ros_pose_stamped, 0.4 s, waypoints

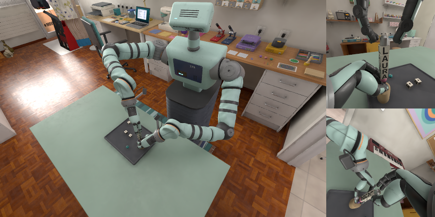R 574 -9 178, 0 -1 -100, 65 76 -1, 24, tips 12 21 104, 18 58 105, 4 58 105. L 581 -13 65, -7 -70 -71, -100 9 0, 5, tips 12 -28 104, 18 -46 105, 3 -47 106. Base. Camera 819 331 718, -55 -42 -73, -57 82 -5
right_pose: {position: {x: 0.5737, y: -0.0089, z: 0.1783}, orientation: {x: 0.346, y: 0.938, z: -0.007, w: 0.000}}
right_gripper: {position: 0.0237}
right_thumb: {thumb_x: 0.0122, thumb_y: 0.0214, thumb_z: 0.1045}
right_index: {index_x: 0.0181, index_y: 0.0576, index_z: 0.1051}
right_middle: {middle_x: 0.0035, middle_y: 0.0578, middle_z: 0.1049}
left_pose: {position: {x: 0.5808, y: -0.0131, z: 0.0654}, orientation: {x: 0.623, y: -0.682, z: 0.257, w: 0.284}}
left_gripper: {position: 0.0054}
left_thumb: {thumb_x: 0.0123, thumb_y: -0.0284, thumb_z: 0.1040}
left_index: {index_x: 0.0179, index_y: -0.0458, index_z: 0.1050}
left_middle: {middle_x: 0.0030, middle_y: -0.0470, middle_z: 0.1056}
base: {forward: 0.0000, left: 0.0000, turn_left: 0.000}

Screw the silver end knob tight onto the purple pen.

right_pose: {position: {x: 0.5751, y: -0.0122, z: 0.1779}, orientation: {x: -0.081, y: 0.997, z: -0.004, w: -0.001}}
right_gripper: {position: 0.0239}
right_thumb: {thumb_x: 0.0122, thumb_y: 0.0217, thumb_z: 0.1045}
right_middle: {middle_x: 0.0035, middle_y: 0.0579, middle_z: 0.1048}
left_pose: {position: {x: 0.5809, y: -0.0126, z: 0.0649}, orientation: {x: 0.622, y: -0.683, z: 0.258, w: 0.281}}
left_gripper: {position: 0.0000}
left_thumb: {thumb_x: 0.0125, thumb_y: -0.0367, thumb_z: 0.1016}
left_index: {index_x: 0.0172, index_y: -0.0427, index_z: 0.1038}
left_middle: {middle_x: 0.0042, middle_y: -0.0439, middle_z: 0.1048}
base: {forward: -0.0001, left: 0.0009, turn_left: -0.001}
